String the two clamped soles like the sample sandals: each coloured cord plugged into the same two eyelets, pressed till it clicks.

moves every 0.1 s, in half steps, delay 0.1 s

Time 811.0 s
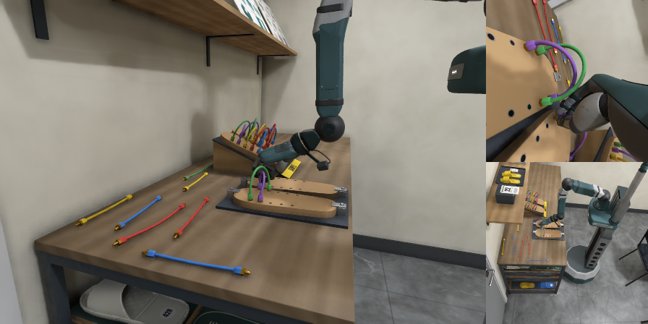C515 R515569451476586544403479489000t512539624i524552625m504556626e557439434

R502518499
R500510500
R500506500
R501506502
R501506502
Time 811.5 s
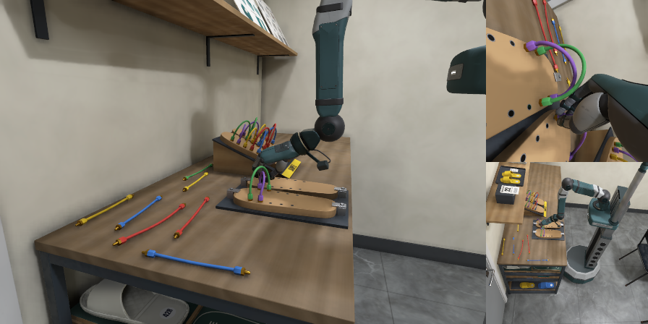C515 R515568451477587544403479489000t513539624i524552625m504556626e557439434

hold
hold
R501504502t505526488i497486494m501484491
R500504500t506528487i496485494m500483491
R501510497
R504518494t505529486i494487494
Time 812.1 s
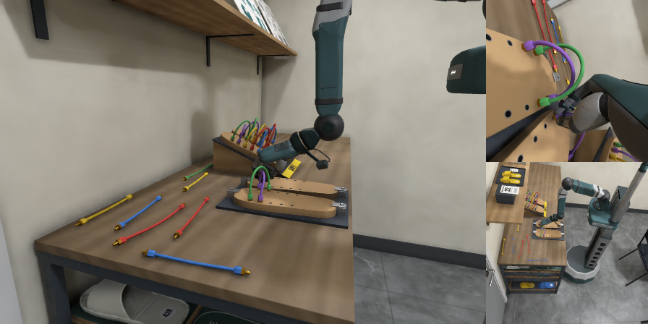C515 R515568451476587544403479489001t513539624i524552626m510557626e557438434

R503522497
R501522502t506530486i496485493m495481491
R501522504
R503524508
R506522511
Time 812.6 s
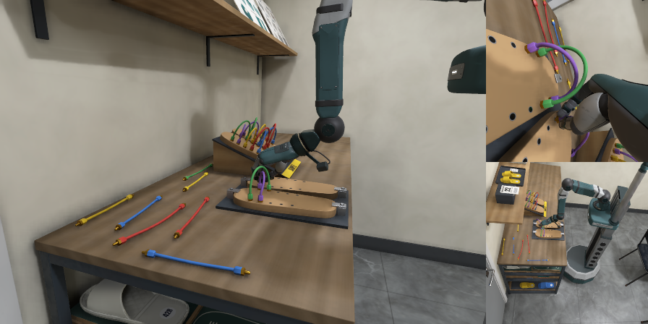C515 R514569450476587544403479489001t507538624i518550625m510558627e556440434

R510522509
R512524508
R511526507
R508526505
R505524507
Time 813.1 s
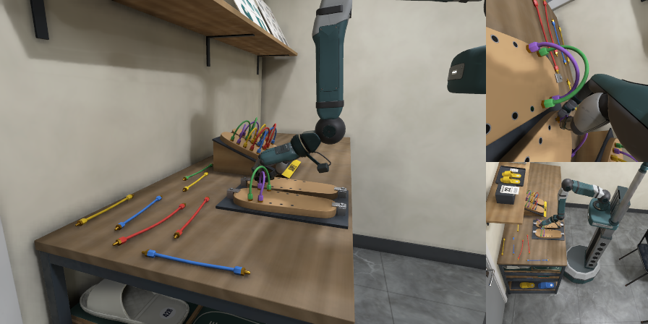C515 R515569450475586544403478489001t506538623i518550625m510558627e556440434

R505512509
R503502508
R503500508
hold
hold
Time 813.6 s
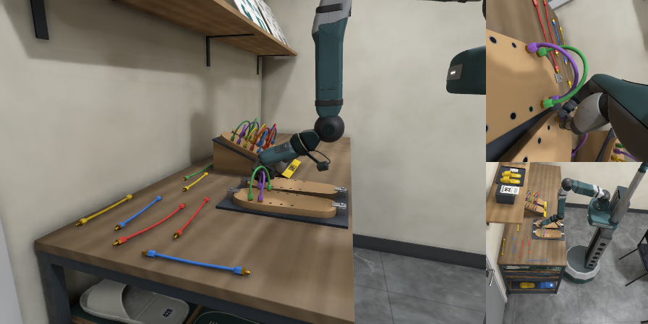C515 R515569450477587544403479489001t507538624i518550625m510558627e557439434

hold
hold
Rt505516495i501491497m497490496
R503502508t499500500i500500499m500499500
Rt500498500i499502500m500502500
Rt500496500i499505500m501504499
